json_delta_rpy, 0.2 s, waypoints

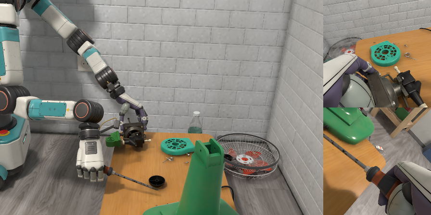R 439 -610 306, -1 1 -100, 1 -100 -1, 4, tips -15 9 116, 19 31 82, 6 24 77, -7 18 70, -18 27 75. L 591 -307 331, -6 -47 -88, -100 0 7, 72, tips 16 -5 123, 21 -92 122, 4 -92 123, -12 -91 120, -28 -85 106. Camera 435 -1469 951, 20 89 -41, 98 -20 4

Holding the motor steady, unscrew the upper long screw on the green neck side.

{"right": {"position": {"x": 9.2, "y": -1.3, "z": 1.3}, "rotation": {"roll": 0.4, "pitch": -0.6, "yaw": 9.0}, "grip": 0.03, "thumb": {"thumb_x": 10.0, "thumb_y": 1.0, "thumb_z": 4.0}, "index": {"index_x": 0.0, "index_y": 0.0, "index_z": -7.0}, "middle": {"middle_x": 1.0, "middle_y": -1.0, "middle_z": -5.0}, "ring": {"ring_x": 0.0, "ring_y": -1.0, "ring_z": -9.0}, "little": {"little_x": 2.0, "little_y": 1.0, "little_z": -5.0}}, "left": {"position": {"x": -0.8, "y": 1.1, "z": -1.7}, "rotation": {"roll": 0.0, "pitch": 0.0, "yaw": -1.5}, "grip": 0.62, "thumb": {"thumb_x": 0.0, "thumb_y": -46.8, "thumb_z": -14.0}, "index": {"index_x": -1.1, "index_y": 31.0, "index_z": -0.9}, "middle": {"middle_x": 0.9, "middle_y": 16.3, "middle_z": -1.2}, "ring": {"ring_x": -0.2, "ring_y": 6.5, "ring_z": 0.3}, "little": {"little_x": 0.1, "little_y": -0.1, "little_z": 0.4}}}
